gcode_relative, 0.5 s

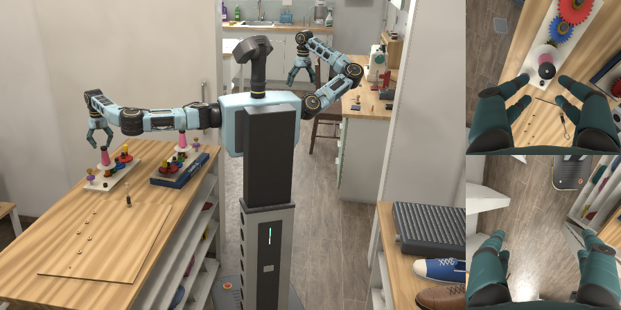R 392 -329 397, 0 0 -100, 0 100 0, 112, tips 19 -66 131, 19 66 131, -19 66 131, -19 -66 131. L 313 665 202, 0 0 -100, 2 -100 0, 43, tips 18 30 131, 19 -29 131, -19 -27 131, -19 27 131. Base. Camera -1524 480 979, 88 -21 -43, -23 -97 -1

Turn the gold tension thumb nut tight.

T2 G91 G1 X-2.6 Y-1.8 Z0.9 A0.1 B0.1 C47.1 S42.0
